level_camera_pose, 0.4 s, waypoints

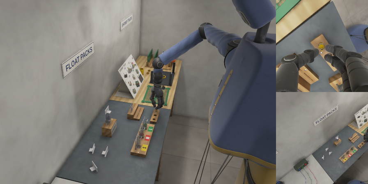R 179 1025 1559, 2 100 -8, 61 -7 -79, 14, tips 0 -19 177, 15 17 178, -15 17 178. Base. Camera 1103, 1 50 87, 100 -3 0
R545756640502600492561493421014t500500500i500500500m500500500 B500500500

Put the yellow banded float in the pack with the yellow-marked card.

R545756640502600492561493421006t500505500i500497501m500496500
